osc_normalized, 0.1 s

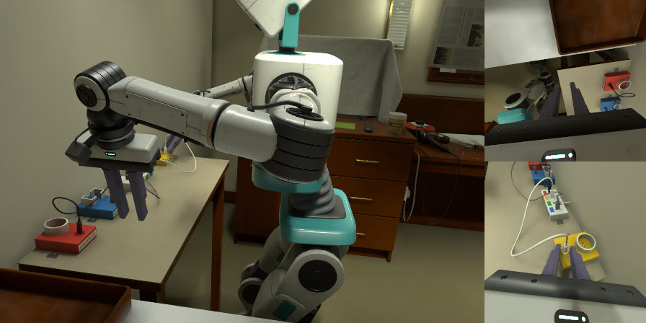R 512 -360 54, 34 65 -68, 89 -45 1, 25. L 332 414 187, -1 -30 -95, 100 -3 0, 26. Base. Camera 62 1032 527, 10 -94 -34, -99 -12 5

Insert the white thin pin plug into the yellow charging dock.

[-0.007, -0.027, 0.013, 0.000, 0.000, 0.000, 0.62, 0.000, 0.000, 0.000, 0.000, 0.000, 0.000, 0.60, 0.000, 0.000, 0.000]
